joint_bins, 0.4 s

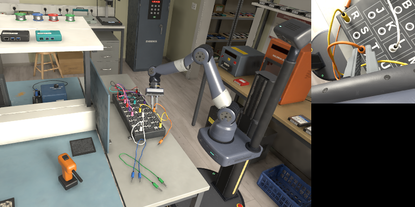R joints 52 42 78 28 83 -136, 400 -273 119, 16 55 -82, 96 -27 0, 12. Torso joints 471. Base. Camera 997 852 924, -40 -75 -52, -91 41 12

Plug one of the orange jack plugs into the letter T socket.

129 132 129 131 126 124 1 128 128 128 128
